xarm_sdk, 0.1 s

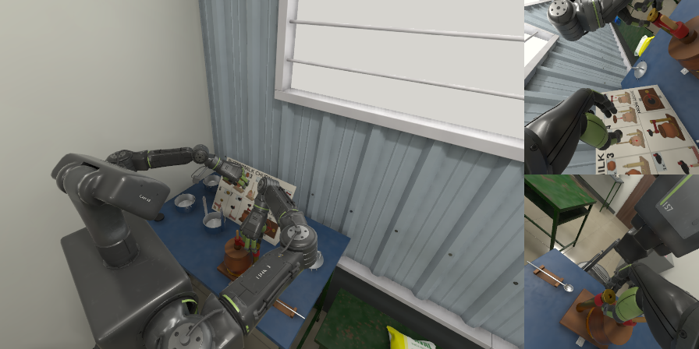R 406 15 219, 0 0 -100, -96 -27 0, 24, tips 14 26 125, 24 66 126, 6 66 126, -10 40 66, -21 39 59. L 541 275 280, 50 5 -87, -33 94 -13, 32, tips 15 -23 124, 23 -70 125, 7 -70 126, -10 -40 66, -22 -39 60. Base. Camera 6 -424 961, 56 59 -58, 73 -68 2
right.set_servo_cartesian([406.2, 14.6, 218.6, -179.9, -0.2, -74.3])
right.set_gripper_position(216)
right.move_thumb(14.5, 26.5, 124.6)
right.move_index(23.9, 65.7, 125.9)
right.move_middle(6.2, 66.0, 126.1)
right.move_ring(-9.7, 40.4, 65.6)
right.move_little(-21.5, 38.8, 59.3)
left.set_servo_cartesian([541.3, 274.9, 280.4, -171.5, 28.9, -156.6])
left.set_gripper_position(280)
left.move_thumb(14.9, -23.4, 124.2)
left.move_index(23.4, -69.9, 125.4)
left.move_middle(6.5, -70.1, 125.6)
left.move_ring(-10.2, -40.4, 65.7)
left.move_little(-21.6, -38.8, 59.9)
base.move(0.0, 0.0, 0.0)

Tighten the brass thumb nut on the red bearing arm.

right.set_servo_cartesian([406.9, 14.5, 218.6, -180.1, 0.2, -92.8])
right.set_gripper_position(62)
right.move_thumb(17.5, 46.5, 118.6)
right.move_index(21.9, 55.7, 122.9)
right.move_middle(6.2, 55.0, 121.1)
right.move_ring(-9.7, 40.4, 62.8)
right.move_little(-20.6, 38.8, 56.5)
left.set_servo_cartesian([541.6, 274.7, 280.1, -171.5, 28.9, -156.6])
left.set_gripper_position(282)
left.move_thumb(15.0, -23.4, 124.2)
left.move_index(23.4, -70.2, 125.4)
left.move_middle(6.3, -71.0, 125.2)
left.move_ring(-10.3, -40.4, 65.6)
left.move_little(-21.1, -39.3, 59.7)
base.move(0.1, 0.0, 0.0)
